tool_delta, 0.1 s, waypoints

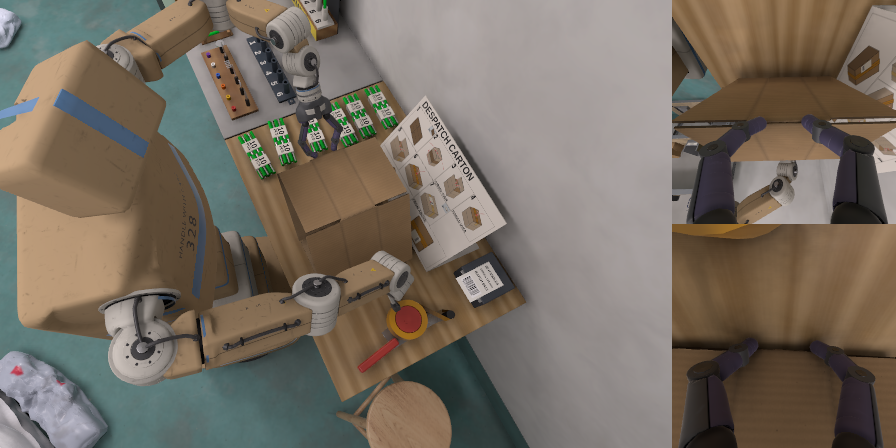R 152 1116 243, -11 97 23, -90 0 -43, 60, tips 0 -38 146, 0 38 147. L 4 892 547, 24 84 -49, 90 0 44, 40, tips 0 28 145, 0 -28 145. Base. Camera 1133, 4 94 35, 100 -4 0

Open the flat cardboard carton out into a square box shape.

R496499501500495499501t500500500i500500500 L442499512500486500496t500500500i500503501 B500500499
